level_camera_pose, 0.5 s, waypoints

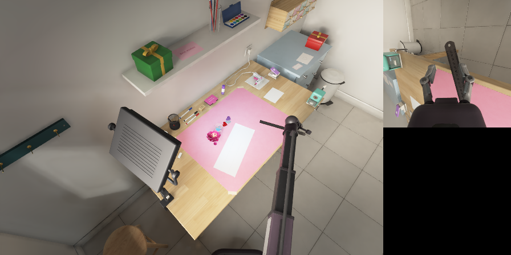R 691 1217 804, 59 79 19, -52 54 -66, 44. Camera 1255, -4 82 57, 100 5 0
R673804451559579519448554434044

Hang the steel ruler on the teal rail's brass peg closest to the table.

R674809450547588506460527412044
